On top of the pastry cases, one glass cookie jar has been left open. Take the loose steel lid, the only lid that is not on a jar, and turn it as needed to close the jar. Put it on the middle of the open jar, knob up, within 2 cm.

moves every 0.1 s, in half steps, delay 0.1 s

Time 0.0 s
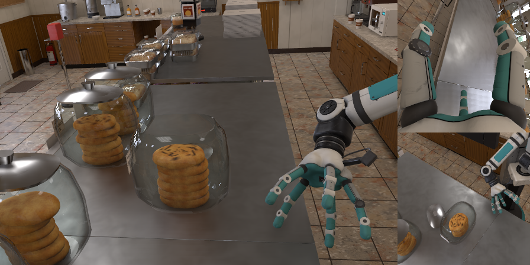C526 R544613380458545421412503548158t500410647i585472647m553573647r447573647l415472647e651537389

hold
R502494499
R502484499e500484500
R500468500e498468501
R501456502e500458500
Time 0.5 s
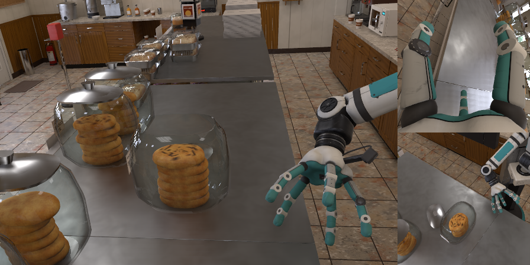C526 R544608380458545421412503548158t500410647i585472647m553573647r447573647l415472647e651534389

R501448502e504458498
R502450499e504458498
R502456499e500458500
R502458499e500458500
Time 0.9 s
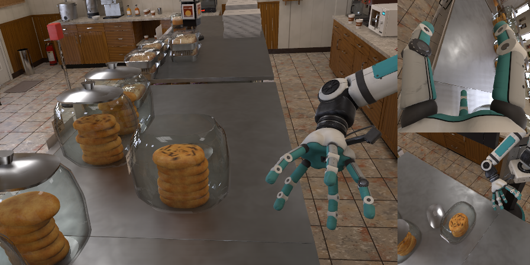C526 R544598380458545421412503548158t500410647i585472647m553573647r447573647l415472647e651525389

R500458500e500458500
R500458500e500458500
R501458502e498458501
R503458501e500458500
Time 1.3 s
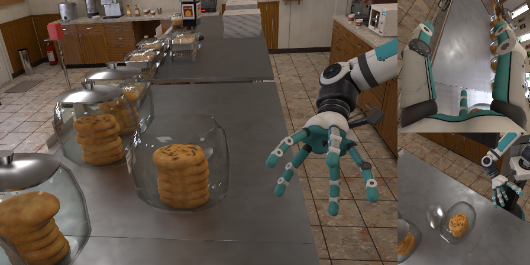C526 R544590380458545421412503548158t500410647i585472647m553573647r447573647l415472647e651516389

R502462499e498458501
R502470499e495460503
R500484500e495476503
hold
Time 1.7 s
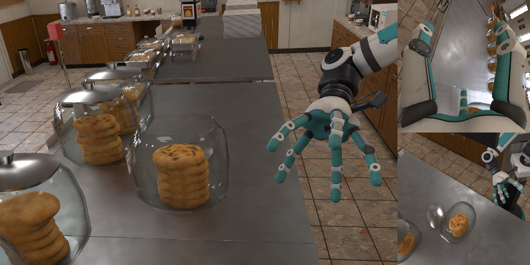C526 R544584380458545421412503548158t500410647i585472647m553573647r447573647l415472647e651508389

hold
hold
hold
R499498523507500505500t500501500i499500500m499499500r501499500l501500500
R494500549515500510500t500504500i496501500m497496500r503496500l504501500
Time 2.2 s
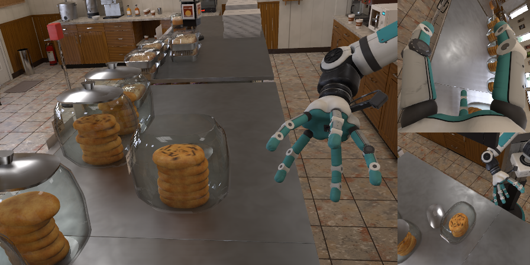C526 R544584382458546422412501548158t500410647i585472647m553572647r447572647l415472647e651508389

R491500571521500514500t500508500i493503500m496494500r504494500l507503500
R487502585526498518500t500510500i491503500m495492500r505492500l509503500
R485500594527498520500t500510500i490503500m494492500r506492500l510503500
R484500600527496520500t500508500i490503500m494492500r506492500l510503500
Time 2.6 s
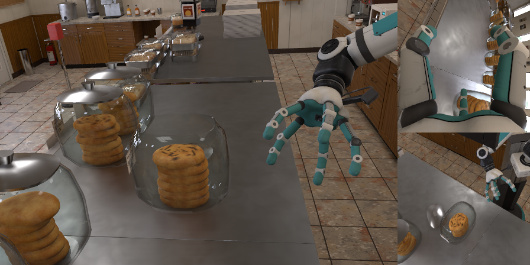C526 R541585396453552429412484546145t500420647i577475647m547565647r453565647l423475647e648509393

R482500601527496520500t500506500i490503500m494492500r506492500l510503500
R478500603526494522500t500505500i490503500m494491500r506491500l510503500
R475500600524494523500t500506500i490504500m494491500r506491500l510503500
R472500599524492523500t500507500i490504500m494491500r506491500l510504500
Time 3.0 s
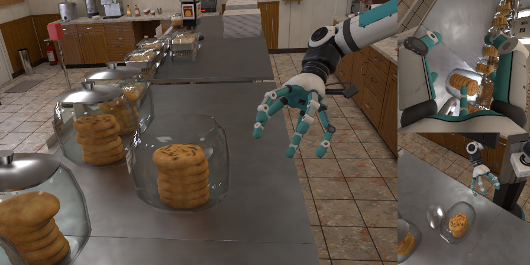C526 R536585421447557438416460536120t500429647i563479647m539553647r461553647l437479647e643512400

R466500596524492523500t500507500i490504500m493491500r507491500l510504500
R462500593524492523500t500508500i489503500m493491500r507491500l511504500
R459502588524490523500t500508500i489503500m493491500r507491500l511503500
R456504583523490522500t500509500i489503500m493491500r507491500l511503500
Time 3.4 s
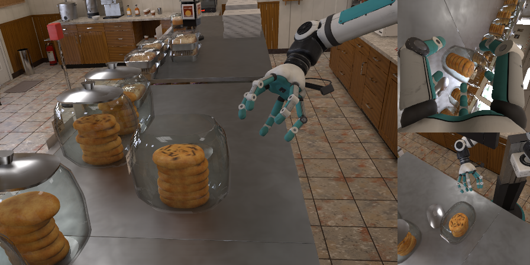C526 R527586442441558443422441521096t500439647i551483647m531543647r469543647l449484647e635518411

R451506577523490522500t500508500i490503500m494491500r506491500l510503500
R448508572523488522500t500509500i495502500m497496500r503496500l505502500
R447510565525488521500t500510500i496502500m497496500r503496500l504502500
R446512559527488520500t500511500
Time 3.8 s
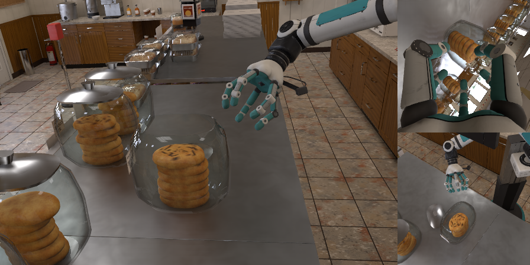C526 R517587456438558447429429505078t500448647i543486647m526536647r474536647l457486647e626527421

R444514551527488517500t500507498i488504497m492490497r508490497l512504497
R444518544528488514500t500501500i499500500m499500500r500500499l501500500
R445520537529488512500t500501500i499500500m500501500r500501500l501500500
R445522530530486509500i504498501m503504501r497504501l496498501
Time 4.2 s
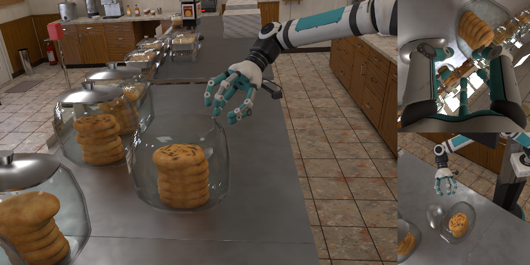C526 R505591468436561453439423484065t500456646i537488646m522531646r477531646l463488646e617538428

R446524522532486505500t500502500
R449526519531488503500
R454526511532488501500
R458528507532488501500i501500500l499500500
